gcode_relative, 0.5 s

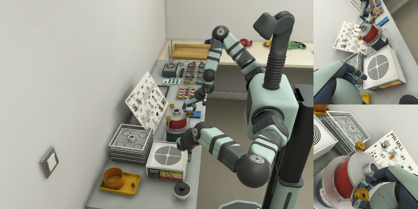R 412 -227 214, 0 -1 -100, 100 -10 0, 18, tips 13 25 104, 21 53 105, 6 58 105, -9 36 47. L 389 197 294, 0 0 -100, -49 87 0, 41, tips 13 -2 104, 12 -76 106, 5 -37 63, -8 -34 56. Base. Camera 304 1048 1118, 19 -81 -55, -98 -20 -5

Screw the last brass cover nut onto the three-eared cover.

T1 G91 G1 X3.3 Y-0.4 Z1.7 A-0.1 B-0.3 C-44.7 S3.6
T1 M100 (thumb) -0.5 -5.5 2.9
T1 M100 (index) -0.2 1.3 1.5
T1 M100 (middle) -0.5 2.5 1.3
T2 G91 G1 X0.0 Y1.1 Z-0.2 A0.0 B0.0 C0.0 S41.1
